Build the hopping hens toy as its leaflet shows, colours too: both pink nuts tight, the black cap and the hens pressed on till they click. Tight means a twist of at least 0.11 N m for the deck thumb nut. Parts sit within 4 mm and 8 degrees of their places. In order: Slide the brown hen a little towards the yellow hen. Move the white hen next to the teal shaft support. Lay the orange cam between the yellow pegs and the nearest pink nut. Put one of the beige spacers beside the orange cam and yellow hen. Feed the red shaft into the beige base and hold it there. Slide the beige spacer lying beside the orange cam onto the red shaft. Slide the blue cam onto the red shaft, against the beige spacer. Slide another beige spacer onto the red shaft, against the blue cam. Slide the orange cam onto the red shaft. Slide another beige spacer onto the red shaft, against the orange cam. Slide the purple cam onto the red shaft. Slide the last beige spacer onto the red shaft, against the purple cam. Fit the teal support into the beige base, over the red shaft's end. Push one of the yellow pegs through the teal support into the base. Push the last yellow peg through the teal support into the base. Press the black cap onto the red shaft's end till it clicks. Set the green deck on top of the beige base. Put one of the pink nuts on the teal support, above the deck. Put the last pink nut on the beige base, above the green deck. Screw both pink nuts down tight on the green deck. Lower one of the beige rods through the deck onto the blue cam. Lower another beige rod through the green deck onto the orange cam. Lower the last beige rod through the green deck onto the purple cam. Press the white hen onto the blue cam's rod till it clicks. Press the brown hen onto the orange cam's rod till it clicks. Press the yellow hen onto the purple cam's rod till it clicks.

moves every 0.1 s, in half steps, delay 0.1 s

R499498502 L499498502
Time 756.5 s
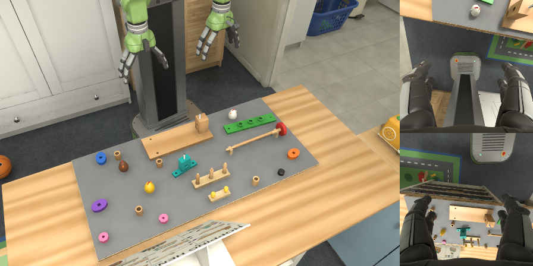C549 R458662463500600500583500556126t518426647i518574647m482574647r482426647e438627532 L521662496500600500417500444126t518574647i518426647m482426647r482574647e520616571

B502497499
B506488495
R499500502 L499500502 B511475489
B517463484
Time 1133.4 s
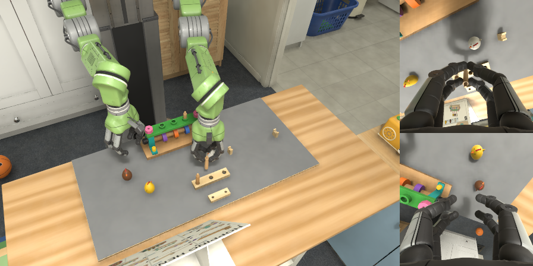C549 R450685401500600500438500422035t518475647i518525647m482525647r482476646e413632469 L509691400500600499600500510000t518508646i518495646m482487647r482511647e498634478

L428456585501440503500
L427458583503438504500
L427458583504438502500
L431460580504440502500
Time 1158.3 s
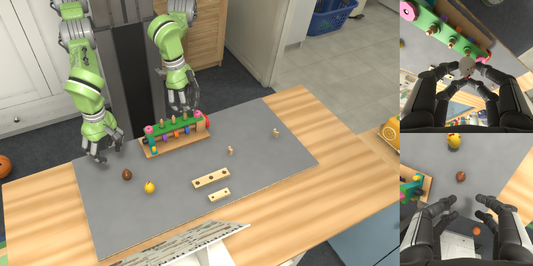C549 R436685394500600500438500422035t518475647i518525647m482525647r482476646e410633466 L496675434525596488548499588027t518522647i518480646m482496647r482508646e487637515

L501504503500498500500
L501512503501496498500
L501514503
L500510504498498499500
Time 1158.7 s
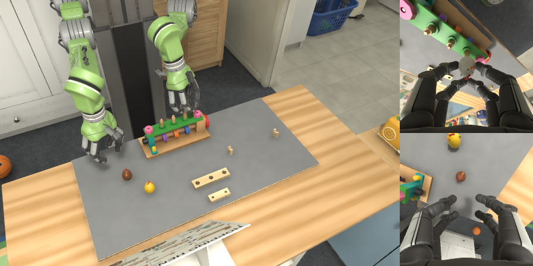C549 R436685394500600500438500422035t518475647i518525647m482525647r482476646e410633466 L496676434526596489547498588027t518522647i518480646m482496647r482508646e487638514

L500508504
L498508504
L499508502
L499506502
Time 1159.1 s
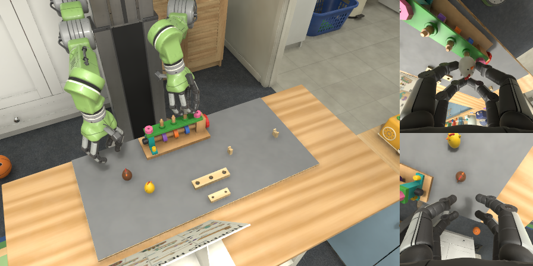C549 R436685394500600500438500422035t518475647i518525647m482525647r482476646e410633466 L496678434526596488546498589027t518522647i518480646m482496647r482508646e487639515

hold
hold
L501500503
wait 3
L498502504499500497500t500484494i500522492m500522488r500479489
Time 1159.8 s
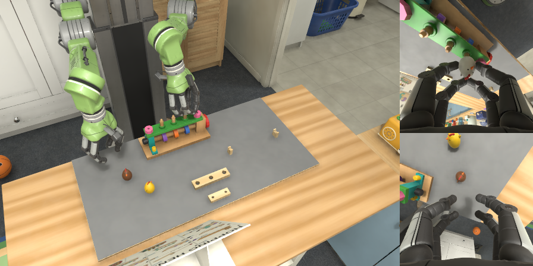C549 R436685394500600500438500422035t518475647i518525647m482525647r482476646e410633466 L496679434526596488546498589027t518522647i518480646m482496647r482508646e487639516

Lt500473487i500536481m500535475r500466477
L498502504499500497500t500467482i500544473m500541465r500459467
hold
L499502502i500544473m500541466r500459468
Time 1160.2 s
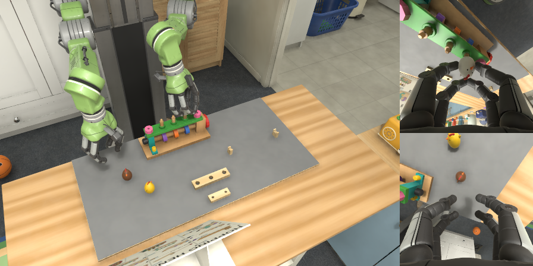C549 R436685394500600500438500422035t518475647i518525647m482525647r482476646e410633466 L496680434527595488546498589024t518520645i518480646m482498646r482507646e487640516

L501502503
L501506503t500469484
L501508503
L501512503
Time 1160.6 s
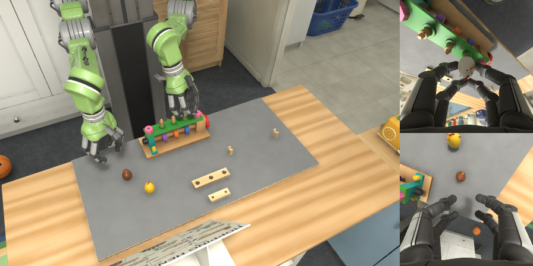C549 R436685394500600500438500422035t518475647i518525647m482525647r482476646e410633466 L496680434527595488546498589024t518520645i518480646m482498646r482507645e487640516

L501516503
L501516503
L501518503
hold
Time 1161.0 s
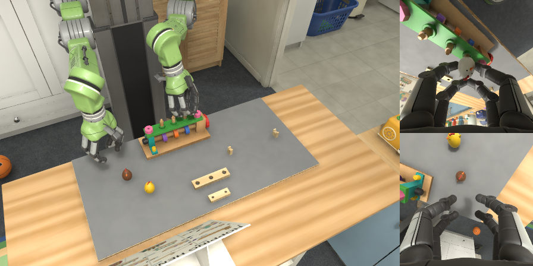C549 R436685395500600500438500422035t518475647i518525647m482525647r482476646e410633466 L496681434527595487546499589024t518520645i518480646m482498646r482507645e487640516

hold
L503510504
L503504504
L503498504
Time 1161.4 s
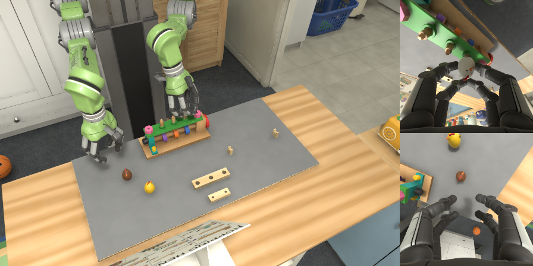C549 R436685395500600500438500422035t518475647i518525647m482525647r482476646e410633466 L496681434527596488546499589024t518520645i518480646m482498646r482507645e487640516

L500492504
L500486504
L500480504i500545472
L500476504
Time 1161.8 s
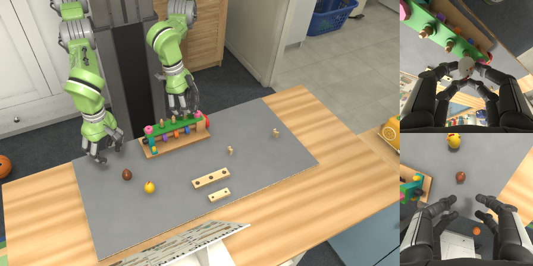C549 R436685394500600500438500422035t518475647i518525647m482525647r482476646e410633466 L496679434527595488546498589024t518520645i518480646m482498646r482507645e487640516

L499478502
L502482501
L501488503
L501492503
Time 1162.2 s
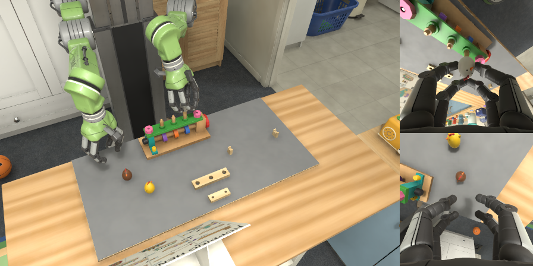C549 R436685394500600500438500422035t518475647i518525647m482525647r482476646e410633466 L496675434527595488546498589024t518520645i518480646m482498646r482507645e487638515

hold
hold
hold
L501506503t500474488i500539479m500535474r500465476
L501512503t500480492i500531486m500528482r500472483
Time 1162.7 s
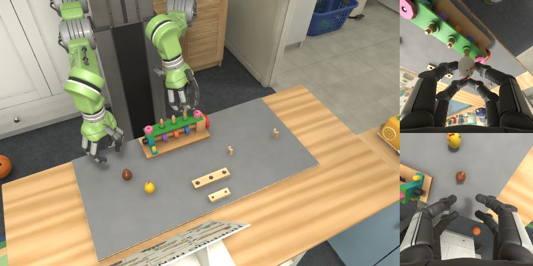C549 R436685394500600500438500422035t518475647i518525647m482525647r482476646e410633466 L496675434527595488546498589024t518520645i518480646m482498646r482507645e487637515

L501516503501498498500t500484494i500526489m500523486r500476487
L501516503t500486496i500522492m500520489r500480490
L500516504500498500500t500488496i501519493m500518490r500482491
L500514504t500489496i501516494m500516491r500484492
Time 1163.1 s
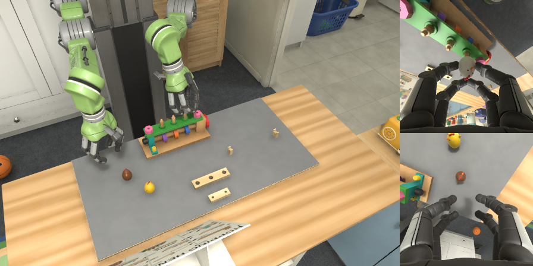C549 R436685394500600500438500422035t518475647i518525647m482525647r482476646e410633466 L496678434528595488545498589026t518522646i518480646m482497646r482507646e487639515

L499510502t500489496i501515495m500515492r500485493
Lt500490497i501513496m500514493r500487494
Lt500491497i501513496m500513493
Li501512496m500512494r500488495
Li501512496
Li501512496
Lt500494498i501509497m500509496r500491496
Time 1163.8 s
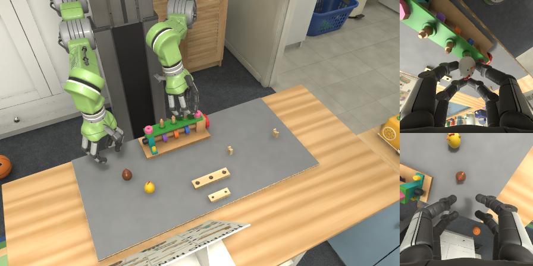C549 R436685394500600500438500422035t518475647i518525647m482525647r482476646e410633466 L496680434528595488545498589026t518522646i518480646m482497646r482508646e487639516

Lt500498500i500503500m500503499r500497499
Lt500501500i500499500m500499500r500501500
Lt500501500i500499500m500499500r500501500
Lt500502500i500498500m500498500r500502500
Lt500502500i500498500m500498500r500502500
Lt500505500i500495500m500493500r500507500
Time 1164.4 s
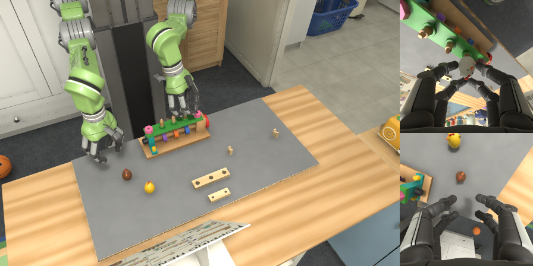C549 R436685394500600500438500422035t518475647i518525647m482525647r482476646e410633466 L496680434528595488545498589031t518524647i518477647m482494647r482510647e487639516

Lt500510500i500490500m500482500r500518500
Lt500508500i500492500m500478500r500518500
Lt500503500i500496500
Lt500498500i500501500
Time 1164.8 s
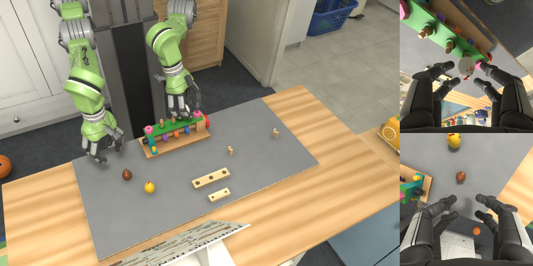C549 R436685394500600500438500422035t518475647i518525647m482525647r482476646e410633466 L496680434528595488545498589049t518533647i518469647m482477647r482526647e487639516

Lt500496500
hold
hold
hold
R500500500500484500500t500498500i500502500m500503500r500497501 L501482503
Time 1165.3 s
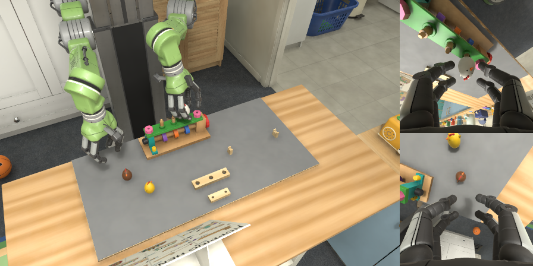C549 R436685394500600500438500422035t518475647i518525647m482525647r482476646e410633466 L496680434528595488545498589043t518530647i518470647m482471647r482530647e487639516

R499500497501466503500t500496500i500504500m500505500r500495501 L503464504
R500502496501452503500m500504500r500495500 L513444506501498503500
R501502494501446503500 L529436509502498505500
R502504492501442503500t500499500 L558446517504500511500
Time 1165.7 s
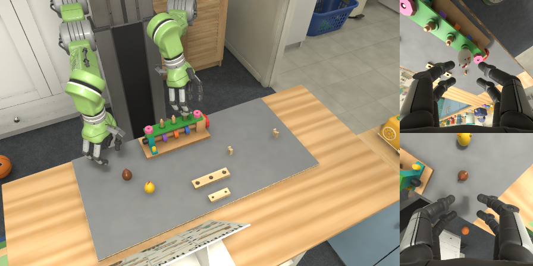C549 R436686394499600501460500408042t518471647i518529647m482529647r482472647e410634465 L498672435527596489544498590043t518529647i518470647m482471647r482530647e487636515

R503502493500442504500 L584470525506500514500
R505502494500442504500 L600488528507500517500
R505502494498442504500 L604496528509500518500
R503504493499442502500 L603498530509500518500
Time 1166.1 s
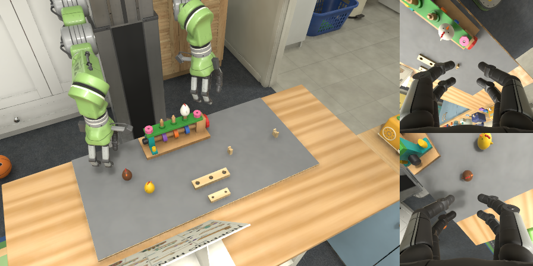C549 R436686392496600500501500400043t518471647i518529647m482529647r482471647e412635463 L515666439516598493545499589043t518529647i518470647m482471647r482530647e492632515

R503504493499442502500 L600502528507500517500
R506504492498440504500 L593520527506500516500
R508502493498440504500 L584540525506500514500
R509504495498442504500 L560562518505500509500
